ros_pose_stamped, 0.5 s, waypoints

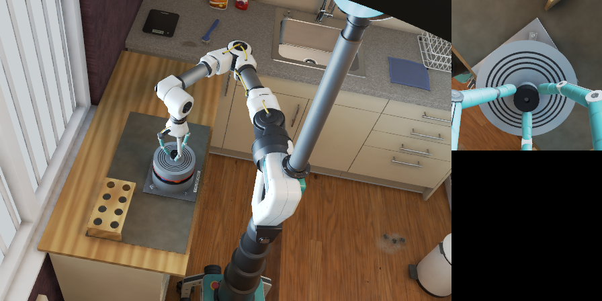R 328 -308 175, 0 0 -100, 25 -97 0, 38, tips 0 -25 200, 22 12 200, -23 13 199. Base. Camera 387 828 1610, -14 -62 -77, -99 5 14
pose: {position: {x: 0.3276, y: -0.3075, z: 0.1749}, orientation: {x: -0.992, y: -0.124, z: 0.000, w: 0.000}}
gripper: {position: 0.0376}
thumb: {thumb_x: 0.0000, thumb_y: -0.0246, thumb_z: 0.1996}
index: {index_x: 0.0217, index_y: 0.0122, index_z: 0.1997}
middle: {middle_x: -0.0226, middle_y: 0.0132, middle_z: 0.1994}
base: {forward: 0.0000, left: 0.0000, turn_left: 0.000}

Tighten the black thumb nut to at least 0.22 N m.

pose: {position: {x: 0.3273, y: -0.3076, z: 0.1747}, orientation: {x: -1.000, y: 0.025, z: 0.001, w: 0.001}}
gripper: {position: 0.0157}
thumb: {thumb_x: 0.0000, thumb_y: -0.0169, thumb_z: 0.1975}
index: {index_x: 0.0118, index_y: 0.0065, index_z: 0.1975}
middle: {middle_x: -0.0137, middle_y: 0.0079, middle_z: 0.1972}
base: {forward: 0.0000, left: -0.0001, turn_left: 0.000}
